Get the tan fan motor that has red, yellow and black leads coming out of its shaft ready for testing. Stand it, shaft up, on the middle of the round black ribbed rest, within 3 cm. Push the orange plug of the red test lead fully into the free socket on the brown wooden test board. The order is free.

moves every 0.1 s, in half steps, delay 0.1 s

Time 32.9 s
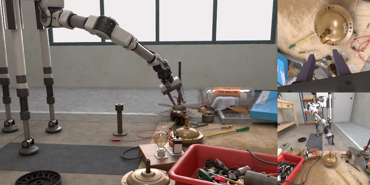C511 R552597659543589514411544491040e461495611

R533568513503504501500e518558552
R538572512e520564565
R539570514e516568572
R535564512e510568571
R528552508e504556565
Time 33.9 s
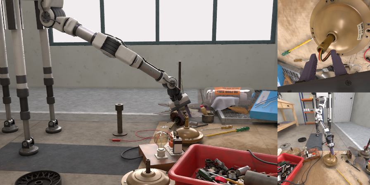C511 R564621663543589514410544493032e465519636

hold
R502500499500500500500
hold
hold
R498500501
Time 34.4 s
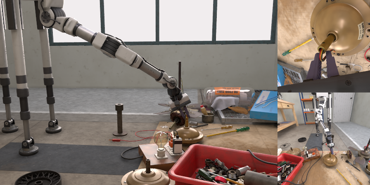C511 R564621663543589514410544494005e465519636

hold
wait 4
R501500502
hold
hold
hold
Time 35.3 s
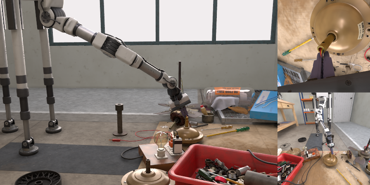C511 R564621663543589514410544494002e465519636

R500496500
R500490500
R501482497500502500500
R501474497500504500500
R498460497500506500500
R497446495499506498500
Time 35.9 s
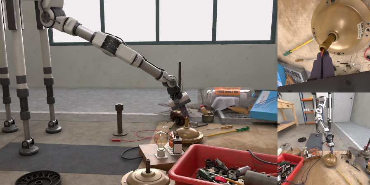C511 R564619662543589514410544495002e465517633

R493432488501508497500
R489416478501512497500e499420440
R474410469499516498500e495408433
R454400462497518499500
R438406456497522499500
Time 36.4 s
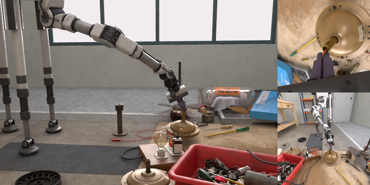C511 R560607659544589511410544504002e465504621

R432414453497524499500
R417436452497528499500
R408444448497530499500
R402450447498530501500
R401456445498532501500e437476438
